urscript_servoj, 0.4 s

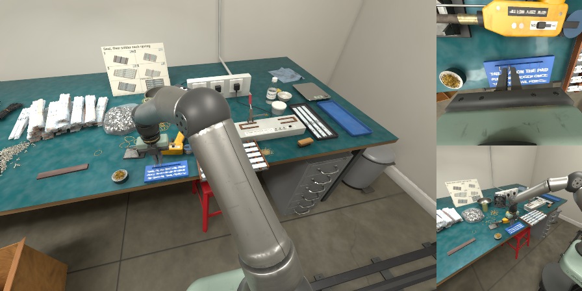R joints -21 40 10 84 -7 57 33, 568 271 53, 0 0 -100, -2 -100 0, 7. Torso joints 376. Base. Camera 13 134 641, 70 -14 -70, -20 -98 0
servoj([-0.3643, 0.7026, 0.1669, 1.4589, -0.1266, 0.9921, 0.5809])
rq_move(240)
set_torso([0.376])
set_base([0.000, 0.000, 0.0000])

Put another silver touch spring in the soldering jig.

servoj([-0.3640, 0.7073, 0.1671, 1.4651, -0.1262, 0.9786, 0.5805])
rq_move(236)
